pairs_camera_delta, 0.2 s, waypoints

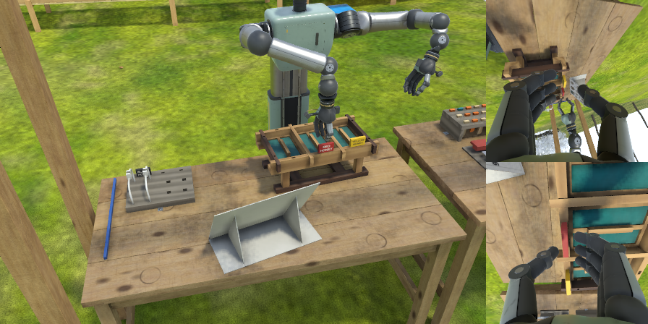R 353 -115 1789, 7 79 61, -26 -57 78, 25, tips 0 -23 145, 23 20 146, 0 20 147, -23 20 147. L 759 -313 1837, -39 90 19, 24 30 -92, 34, tips 0 27 145, 23 -25 147, 0 -25 147, -23 -25 147. Base. Camera 1251, -6 -81 -59

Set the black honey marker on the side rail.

R: position x=-37 y=+3 z=-1 rotation rx=+0.0 ry=-1.3 rz=-0.8 grip=+4 thumb thumb_x=+0 thumb_y=-1 thumb_z=+1 index index_x=+0 index_y=+2 index_z=+0 middle middle_x=+0 middle_y=+2 middle_z=+0 ring ring_x=+0 ring_y=+2 ring_z=+0 | L: position x=+0 y=+0 z=+0 rotation rx=+0.0 ry=+0.1 rz=-0.1 grip=+1 thumb thumb_x=+0 thumb_y=+0 thumb_z=+0 index index_x=+0 index_y=+1 index_z=+0 middle middle_x=+0 middle_y=+1 middle_z=+0 ring ring_x=+0 ring_y=+1 ring_z=+0 | base forward=+0 left=+0 turn_left=+0.0
